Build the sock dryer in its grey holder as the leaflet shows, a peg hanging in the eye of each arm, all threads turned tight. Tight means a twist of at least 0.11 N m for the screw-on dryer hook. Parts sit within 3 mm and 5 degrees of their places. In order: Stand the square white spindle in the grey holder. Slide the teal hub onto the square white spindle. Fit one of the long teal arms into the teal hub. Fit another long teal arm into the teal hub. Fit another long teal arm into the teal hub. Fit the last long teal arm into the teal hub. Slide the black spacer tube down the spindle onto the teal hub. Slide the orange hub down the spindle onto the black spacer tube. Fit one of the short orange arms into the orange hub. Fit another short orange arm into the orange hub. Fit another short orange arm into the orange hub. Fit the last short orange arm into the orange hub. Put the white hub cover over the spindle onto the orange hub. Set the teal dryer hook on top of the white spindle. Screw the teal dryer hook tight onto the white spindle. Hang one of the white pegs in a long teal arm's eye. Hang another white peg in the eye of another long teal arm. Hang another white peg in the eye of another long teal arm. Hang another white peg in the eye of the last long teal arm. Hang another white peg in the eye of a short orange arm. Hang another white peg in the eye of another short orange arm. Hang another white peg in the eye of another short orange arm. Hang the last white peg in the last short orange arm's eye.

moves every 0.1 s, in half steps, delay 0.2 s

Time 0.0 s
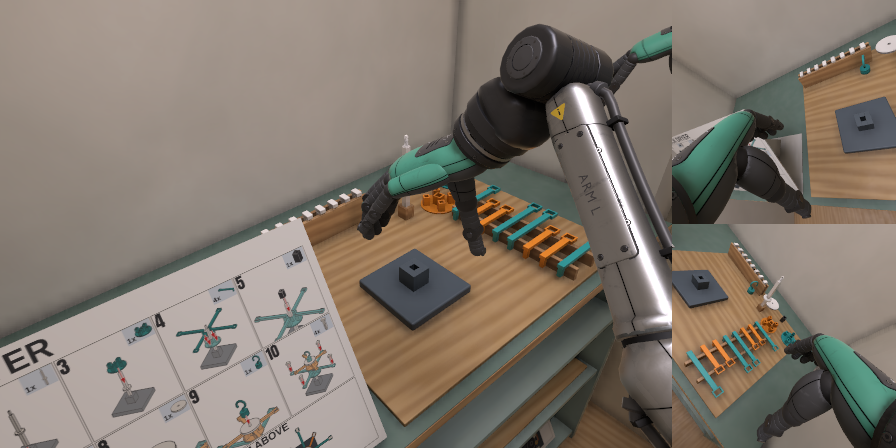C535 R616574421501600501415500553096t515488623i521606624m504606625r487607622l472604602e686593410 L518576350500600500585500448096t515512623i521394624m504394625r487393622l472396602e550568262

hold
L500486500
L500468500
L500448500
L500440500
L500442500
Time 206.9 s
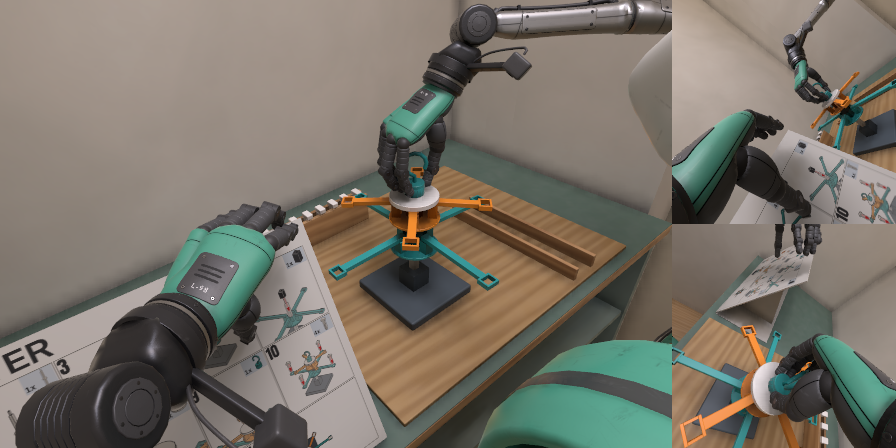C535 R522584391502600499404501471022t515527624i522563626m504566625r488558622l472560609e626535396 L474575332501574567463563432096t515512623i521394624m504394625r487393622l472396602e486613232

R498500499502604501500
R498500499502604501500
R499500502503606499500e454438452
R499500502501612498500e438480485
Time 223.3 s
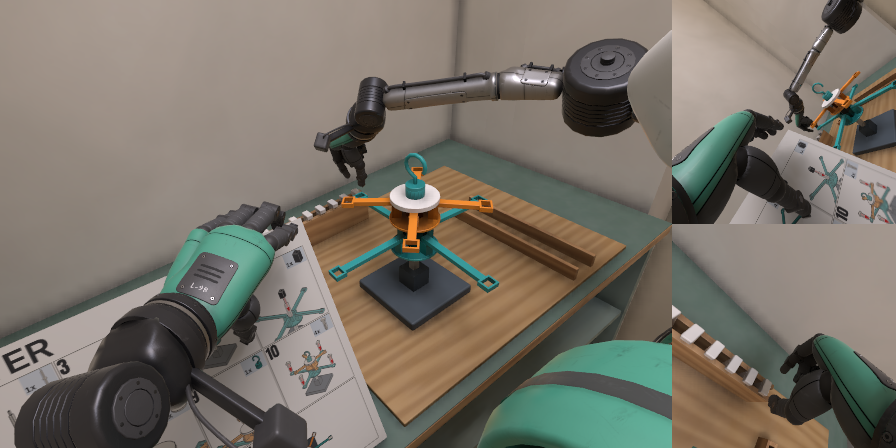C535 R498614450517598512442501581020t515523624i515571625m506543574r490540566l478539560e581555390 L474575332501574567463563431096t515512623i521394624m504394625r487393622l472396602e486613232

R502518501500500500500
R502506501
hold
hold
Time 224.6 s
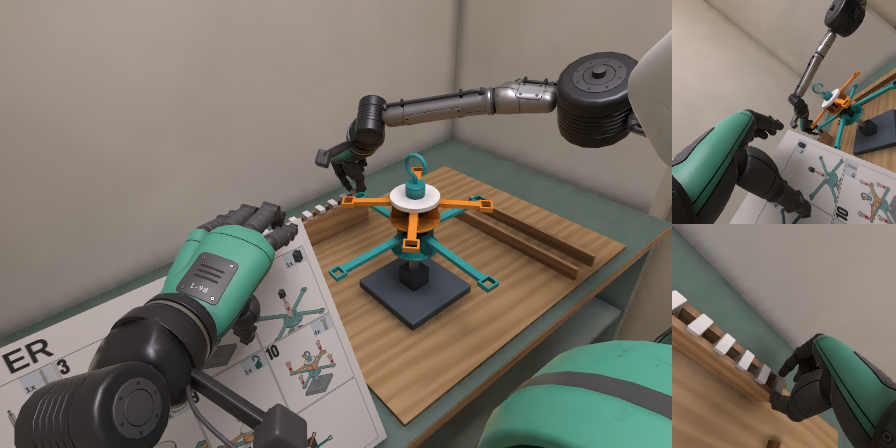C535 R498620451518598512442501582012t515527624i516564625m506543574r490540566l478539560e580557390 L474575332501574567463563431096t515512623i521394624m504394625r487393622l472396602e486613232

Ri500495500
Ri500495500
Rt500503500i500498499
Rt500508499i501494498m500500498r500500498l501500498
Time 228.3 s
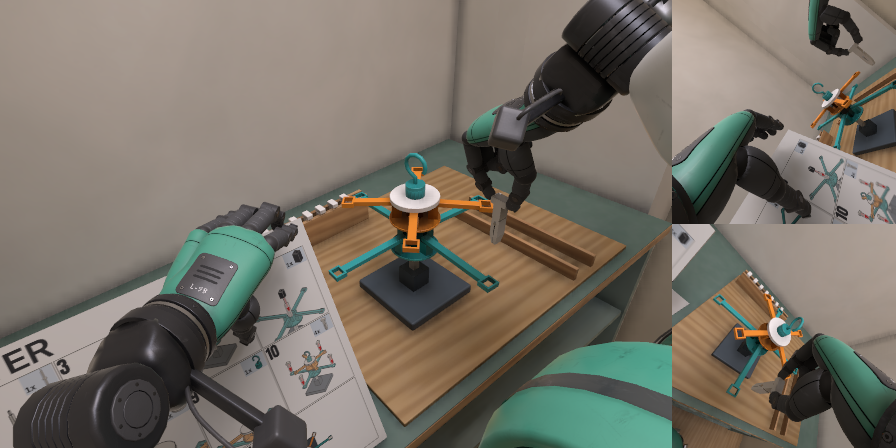C535 R541576360518598512445500583010t516527625i515560626m507545563r490543556l478542551e616512380 L474575332501574567463562431096t515512623i521394624m504394625r487393622l472396602e486613232

R501532498e490506505
R500512500
R500506500
hold
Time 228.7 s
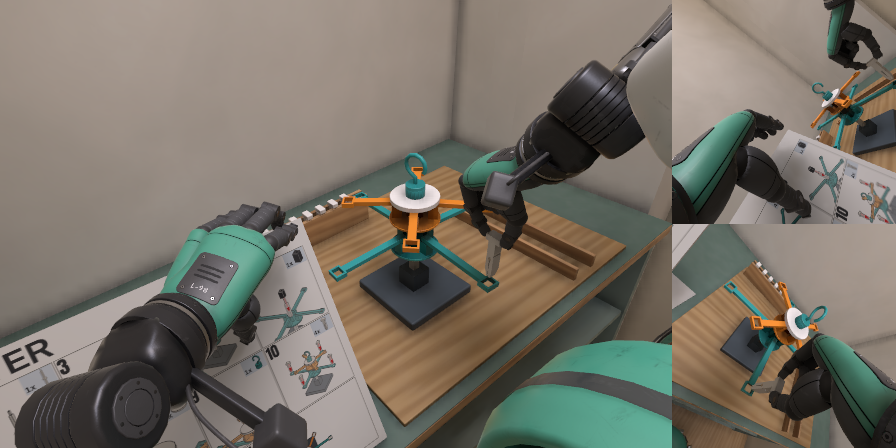C535 R541586360518598512445500583010t516527625i515560626m507545563r490543556l478542551e613514381 L474575332501574567463562431096t515512623i521394624m504394625r487393622l472396602e486613232

hold
hold
R500510500500498500500
R500520500t500511497i502488496
R500534500500496500500
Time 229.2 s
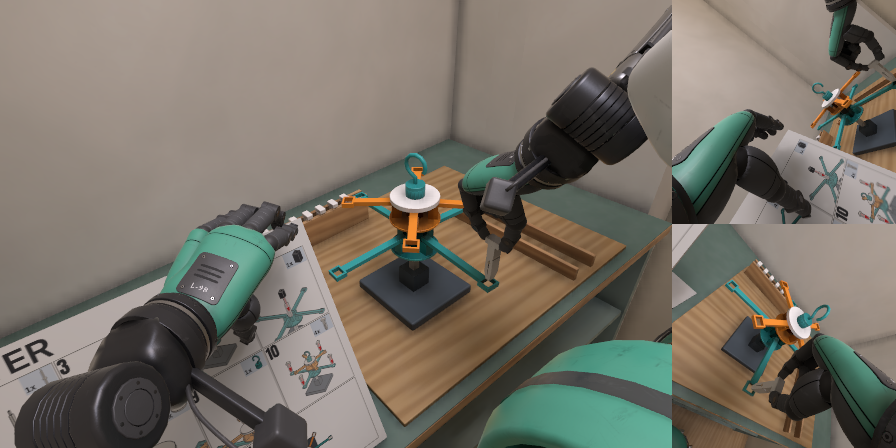C535 R541587360518598512445500583010t516527625i515560626m507545563r490543556l478542551e613514381 L474575332501574567463562431096t515512623i521394624m504394625r487393622l472396602e486613232

R501540503500496500500
R507552504500494500500
R507554504500494500500
R508544502
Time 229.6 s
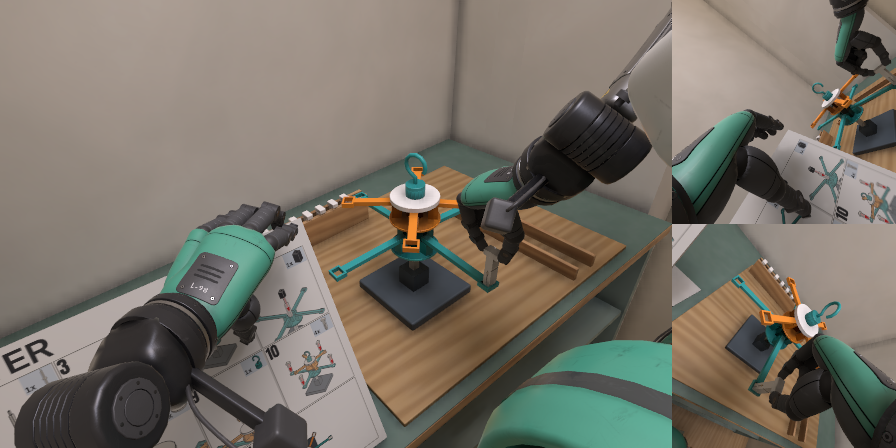C535 R541594360518598512442500582010t515527625i516560626m507545563r490543556l478542551e610516383 L474575332501574567463562431096t515512623i521394624m504394625r487393622l472396602e486613232

R502528501e489504503
R500514500e494498498
R500506500
hold
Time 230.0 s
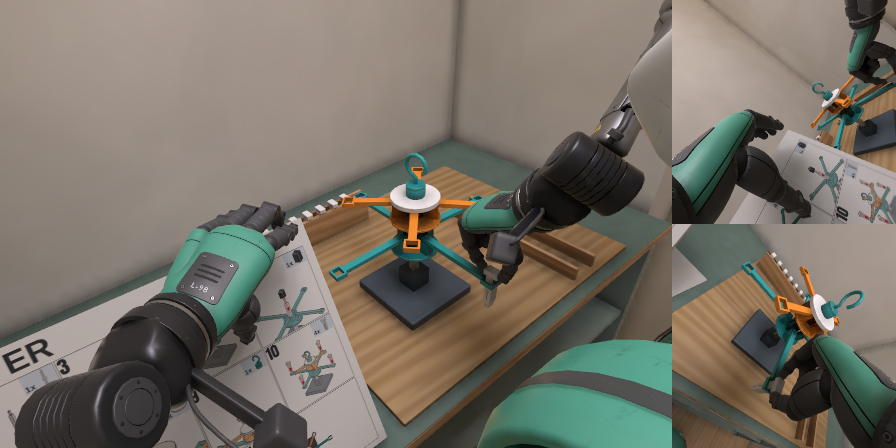C535 R542602361518598513440500580010t515527625i516560626m507545563r490543556l478542551e608518384 L474575332501574567463562431096t515512623i521394624m504394625r487393622l472396602e486613232

hold
hold
Rt501510497i502490497
Rt500505499i500496499
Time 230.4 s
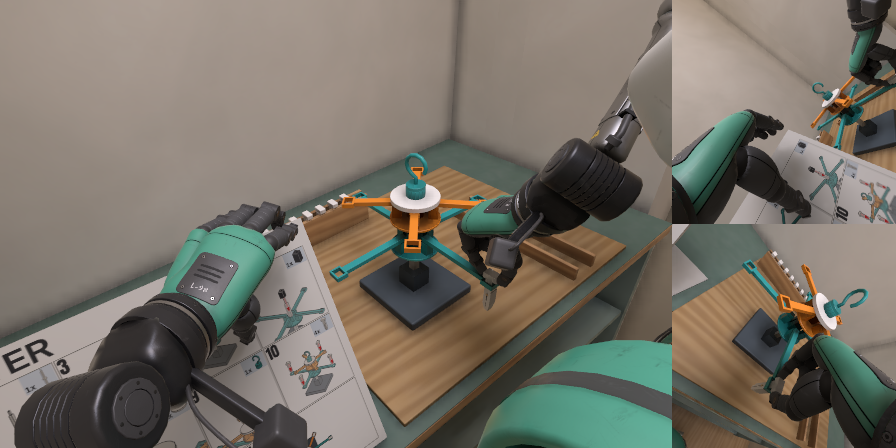C535 R542602361517598513441500580010t515527625i516560626m507545563r490543556l478542551e608518384 L474575332501574567463562431096t515512623i521394624m504394625r487393622l472396602e486613232

Rt500499500i499500500
Ri500501500
Rt500498500i500502500
Rt500498500i500502500
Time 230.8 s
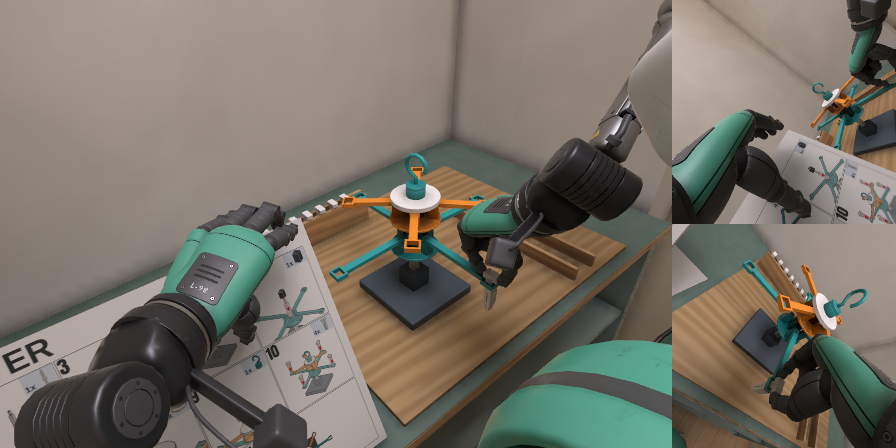C535 R542602361517598513441500580013t515525625i515561626m507545563r490543556l478542551e608518384 L474575332501574567463562431096t515512623i521394624m504394625r487393622l472396602e486613232

Rt500496500i499504500
Rt500494500i499509500m500499505r500500503l501498502
Rt500497500m500499504r500499504l501497504
Rt500500499m500499508r500498507l500499504
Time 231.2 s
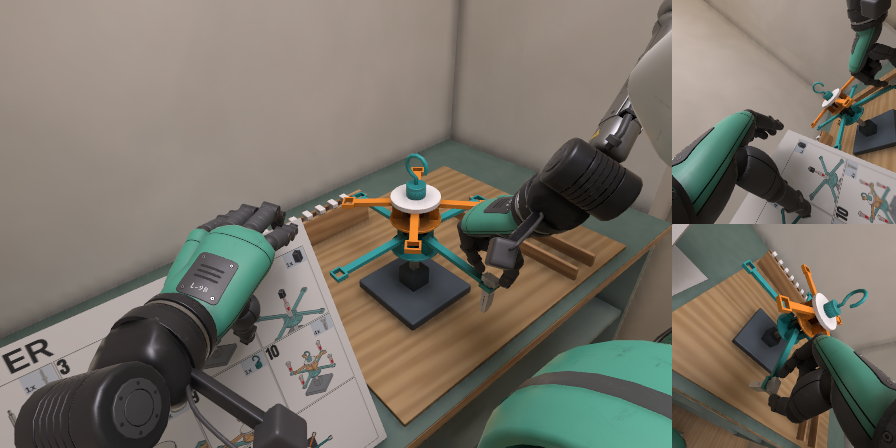C535 R542602361517598513441500580018t515522625i515566626m507544564r490543556l478542551e608518384 L474575332501574567463562431096t515512623i521394624m504394625r487393622l472396602e486613232

Rt500502500r500499504l500499503
Rm500501504r500501504
Rm500500502r500500502l500500502
R499484497m500500502r500500502l501500502
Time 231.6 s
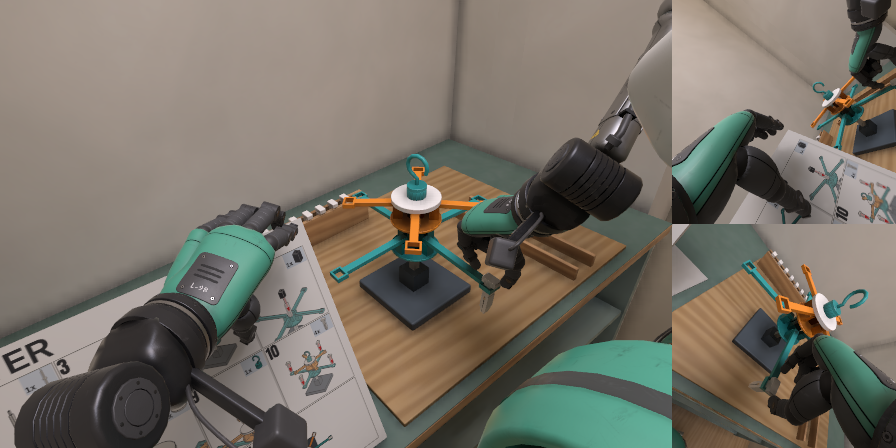C535 R542602361517598513441500580021t515522624i515572626m507543571r490541563l478539556e608518384 L474575332501574567463562431096t515512623i521394624m504394625r487393622l472396602e486613232

R497462497
R496438499499500502500m499500502r500499501l501500502
R498422499r500499501
R498416514497500501500l500500502e546486494
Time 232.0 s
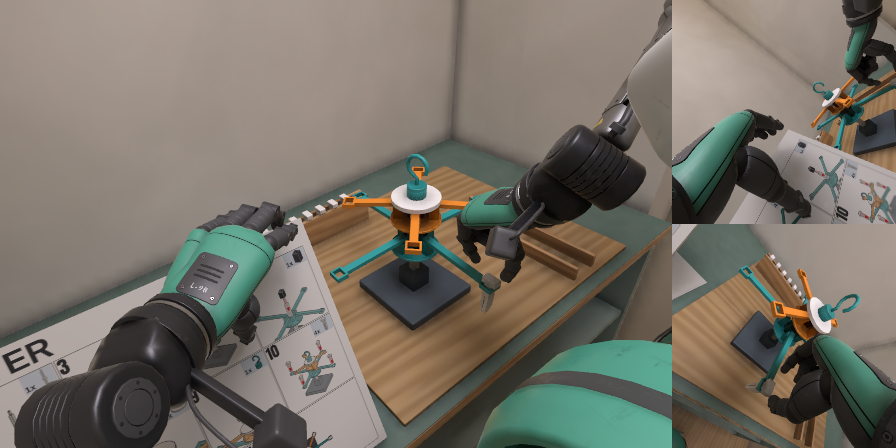C535 R542596361517598512441500580020t515522625i515572626m507543573r490541565l479539558e611517383 L474575332501574567463563431096t515512623i521394624m504394625r487393622l472396602e486613232

R491418535497500501500r500500501
R483440566497500503500
R477470593496500505500
R475492612496500505500e533536527
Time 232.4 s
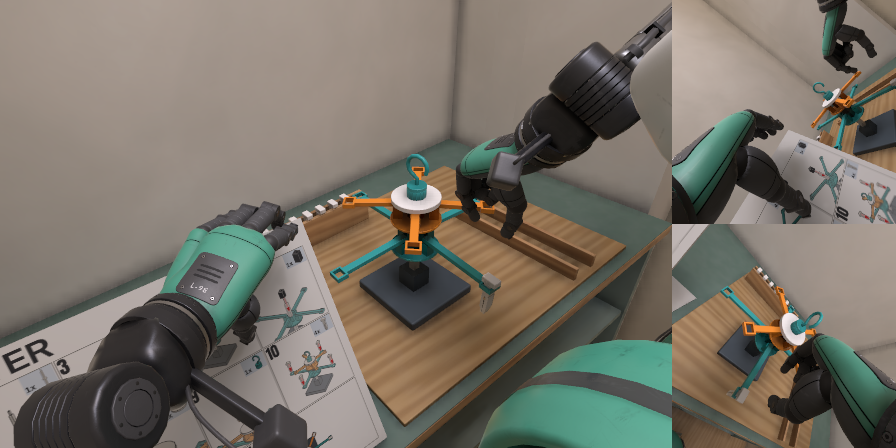C535 R540580367516598511441501580020t515522625i515572626m506543574r490540566l479539559e620516384 L474575332501574567463563432096t515512623i521394624m504394625r487393622l472396602e486613232

R474500617498500506500e526534525
R470500616498500506500e514530521
R465502613498500508500e504530520
R459504609498502508500e490528520
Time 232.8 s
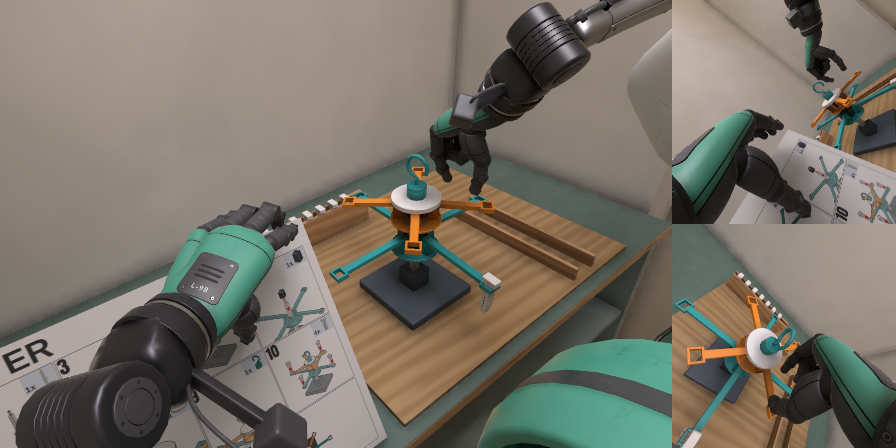C535 R534579389512599508441501580020t515522625i515572626m506543574r490540566l479539560e625523389 L474575332501574567463562431096t515512623i521394624m504394625r487393622l472396602e486613232

R452506606498502506500e476526517
R442506603500500506500e460522515
R435510599498500506500e448524513
R429510593498500506500e436522509
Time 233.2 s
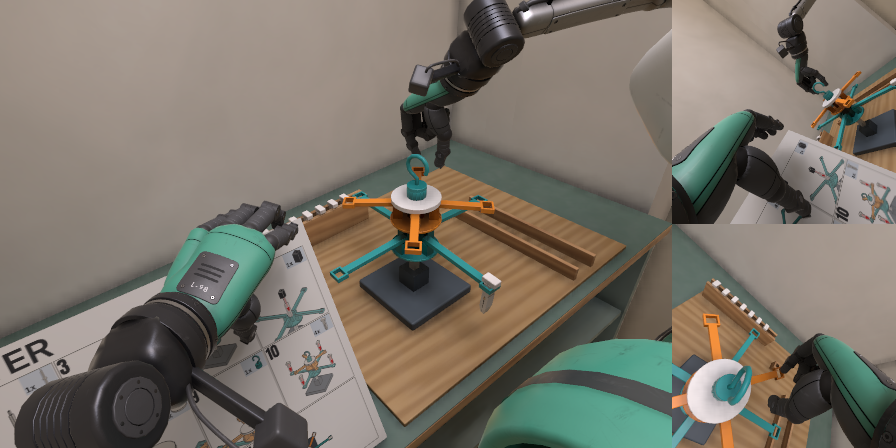C535 R525580411509599505441501581020t515522625i515572626m506543574r490540566l479539560e621528393 L474575332501574567463562431096t515512623i521394624m504394625r487393622l472396602e486614232

R422510589498500506500e425526506
R417512583500500506500e416530501
R412512579500500508500e407536496
R413520575500500508500e402544490
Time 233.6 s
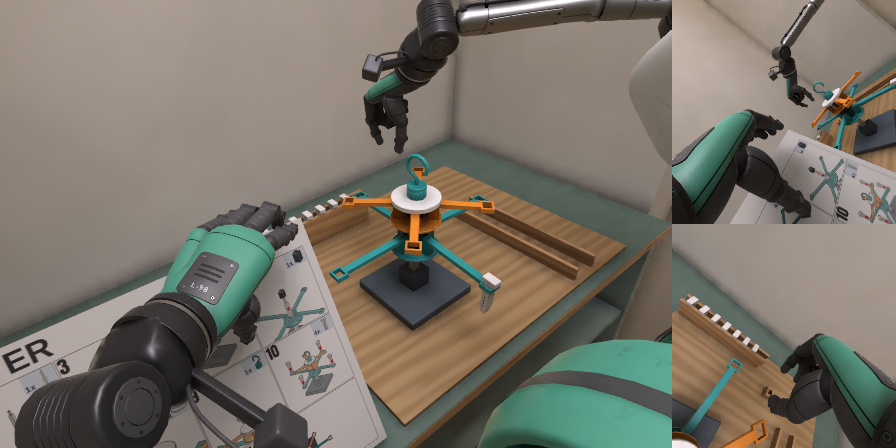C535 R510582429506600503441502581020t515522625i515572626m506543574r490540566l479539560e606533394 L474575332501574567463562431096t515512623i521394624m504394625r487393622l472396602e486613232

R416526572500500508500
R435548555
R454566538501502504500
R473580519501502504500
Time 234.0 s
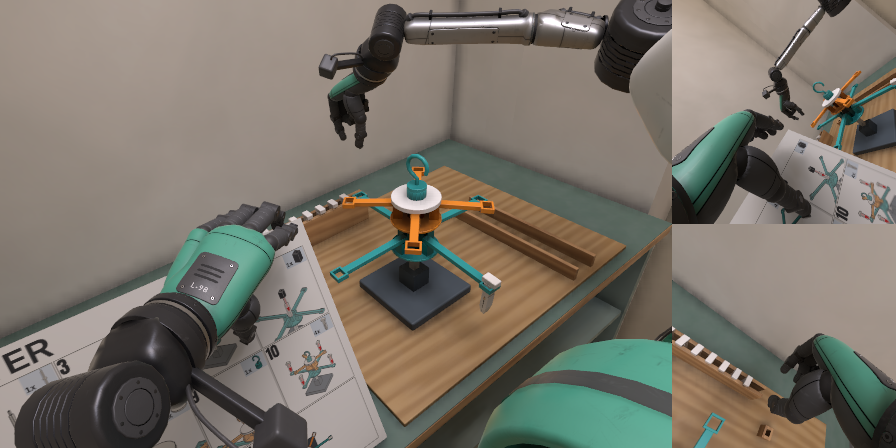C535 R495588444503600501441501581020t515522625i515572626m506543574r490540566l479539560e587543391 L474575332501574567463562431096t515512623i521394624m504394625r487393622l472396602e486613232

R487584507501500504500
R496582501e500528508
R498574499
R499552497499500502500
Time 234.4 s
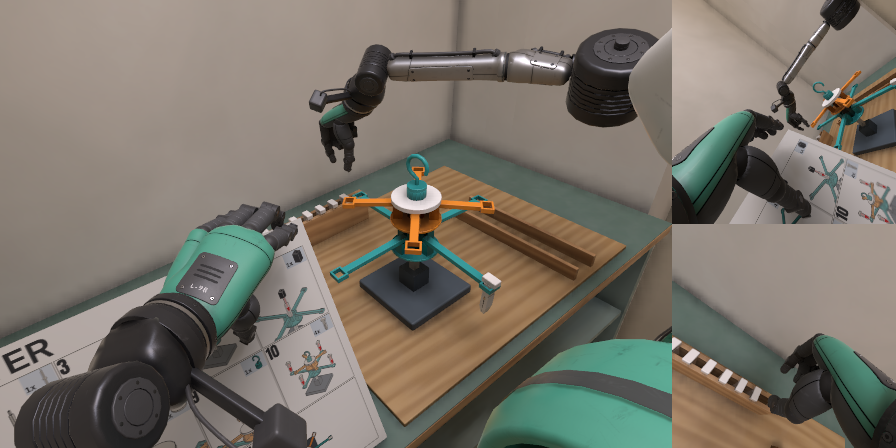C535 R492604446501600500441500581020t515522625i515572626m506543574r490540566l479539560e583552391 L474575332501574567463562431096t515512623i521394624m504394625r487393622l472396602e486613232

R499532497
R500512500
R500506500
hold
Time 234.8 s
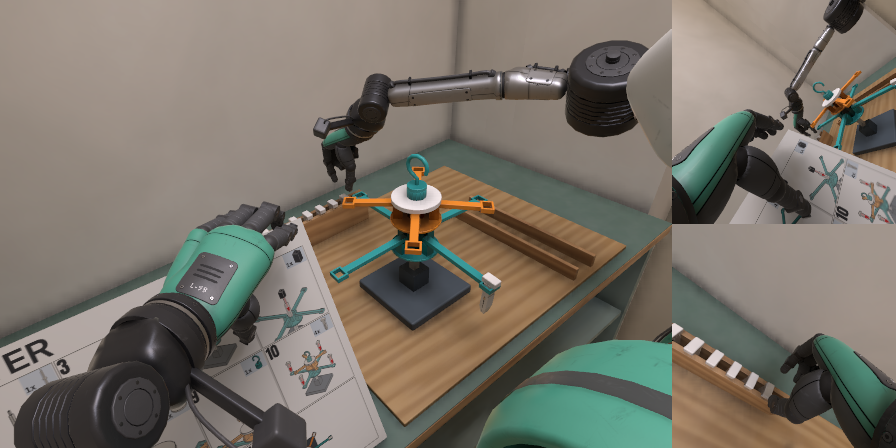C535 R491612446500600500442500581020t515522625i515572626m506543574r490540566l479539560e583555392 L474575332501574567463562431096t515512623i521394624m504394625r487393622l472396602e486613232

hold
hold
R503516499
R504532499
R504540501
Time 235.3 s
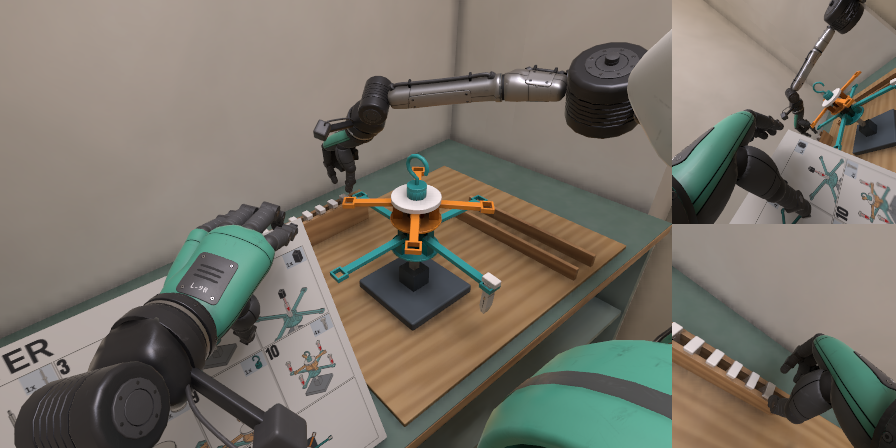C535 R491613446500600500441500581020t515522625i515572626m506543574r490540566l479539560e583555392 L474575332501574567463563431096t515512623i521394624m504394625r487393622l472396602e486613232

R501530503
R500518500
hold
hold
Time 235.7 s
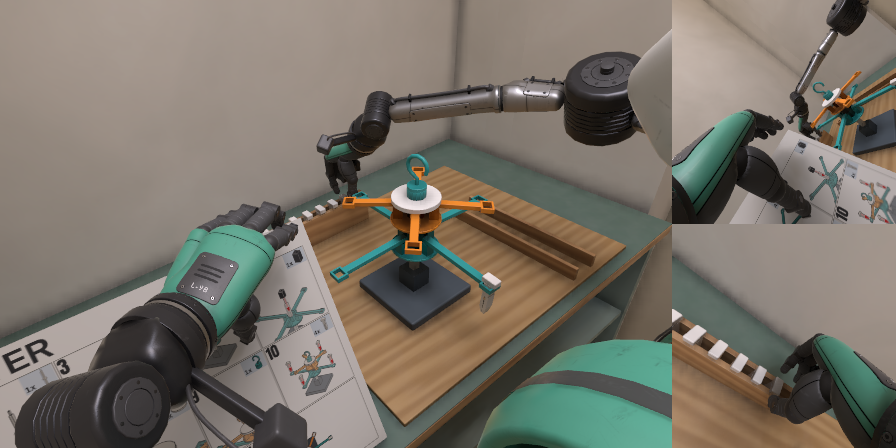C535 R492620446500600500442500581020t515522625i515572626m506543574r490540566l479539560e583558392 L474575332501574567463562431096t515512623i521394624m504394625r487393622l472396602e486613232

hold
Rt500505500i500492500
hold
Rt500505500i501492499
Rt500505500i501492499
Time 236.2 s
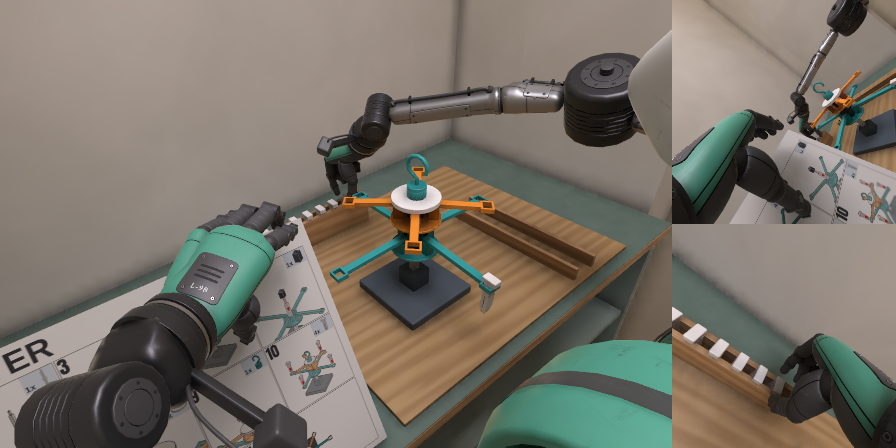C535 R492620446500600500442500581015t515525625i515567626m506543574r490540566l479539560e583558392 L474575332501574567463562431096t515512623i521394624m504394625r487393622l472396602e486613232

Rt499500500i501493500
Rt500501500i500499500
Rt500506498i500496498r500500499
Rt501512497i501494497m500500497r500500497l500500498
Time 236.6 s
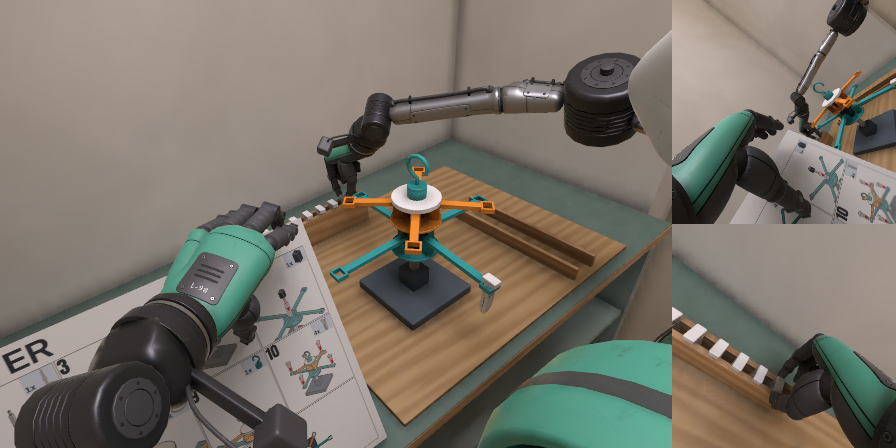C535 R492620446500600500442500581012t515526625i516561626m506543574r490540566l479539560e584558392 L474575332501574567463562431096t515512623i521394624m504394625r487393622l472396602e486613232

Rt501514496i501490496l501500497
Rt501512497r500500497
R500488500i501489497m500500497r500500497l501501497
R500468500m500500497r500500497
